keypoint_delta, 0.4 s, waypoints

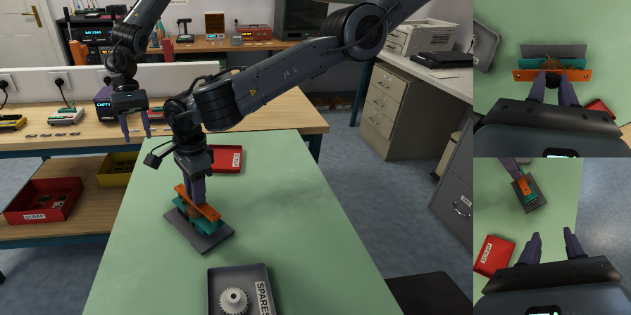R -277 383 705, 25 77 -59, -92 0 -39, 46. L -100 437 518, 0 100 0, -53 0 85, 28. Base. Camera 1401, -1 54 84, 100 1 0

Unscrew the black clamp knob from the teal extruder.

R500500500 L500500500505500463495500537 B500500500
